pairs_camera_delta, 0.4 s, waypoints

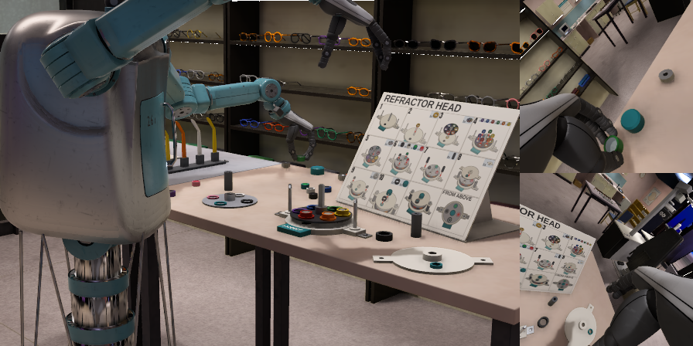R 182 -216 1549, 0 98 21, 99 2 -10, 96, tips 15 -12 123, 21 106 124, 4 106 125. L 119 -51 2317, 0 98 21, -91 9 -40, 20, tips 15 -29 124, 25 -63 126, 6 -64 125. Base. Camera 1340, 0 -98 -21

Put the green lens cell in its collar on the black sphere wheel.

R: position x=+0 y=+0 z=+0 | L: position x=+14 y=+3 z=-140 rotation rx=-0.2 ry=+4.9 rz=+1.0 grip=-14 thumb thumb_x=+1 thumb_y=-11 thumb_z=-3 index index_x=-1 index_y=+6 index_z=-2 middle middle_x=+1 middle_y=+3 middle_z=-2 | base forward=+0 left=+0 turn_left=+0.0
